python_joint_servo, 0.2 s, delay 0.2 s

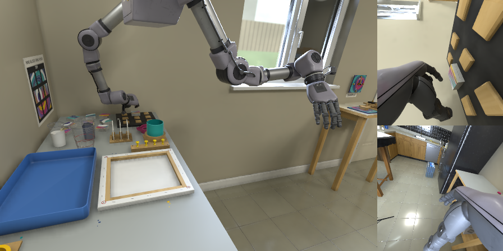R joints 29 3 67 -36 -97 119, 557 -412 251, 28 -10 -95, -47 -88 -5, 96, tips 15 -12 123, 26 105 124, 5 106 125, -16 106 122, -40 102 103. L joints -56 13 72 -103 -56 104, -31 479 71, -13 81 -57, -97 -23 -11, 44, tips 14 -6 124, 24 -87 126, 5 -43 73, -11 -40 65, -27 -38 57. Torso joints 782. Base. Camera -204 -852 474, 39 84 -37, 92 -39 6
right.servo_j([0.508, 0.044, 1.163, -0.625, -1.699, 2.075])
right.gripper.move(0.096)
right.move_thumb(0.015, -0.012, 0.123)
right.move_index(0.026, 0.105, 0.124)
right.move_middle(0.005, 0.106, 0.125)
right.move_ring(-0.016, 0.106, 0.122)
right.move_little(-0.040, 0.102, 0.103)
left.servo_j([-0.979, 0.234, 1.249, -1.792, -0.976, 1.818])
left.gripper.move(0.044)
left.move_thumb(0.014, -0.006, 0.124)
left.move_index(0.024, -0.087, 0.126)
left.move_middle(0.005, -0.043, 0.073)
left.move_ring(-0.011, -0.040, 0.065)
left.move_little(-0.027, -0.038, 0.057)
torso.move(0.782)
base.move(0.000, 0.000, 0.000)

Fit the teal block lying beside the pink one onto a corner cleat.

left.servo_j([-1.003, 0.181, 1.303, -1.511, -1.075, 1.733])
left.move_thumb(0.015, -0.006, 0.124)
left.move_middle(0.005, -0.044, 0.074)
left.move_ring(-0.012, -0.040, 0.065)
left.move_little(-0.027, -0.038, 0.060)
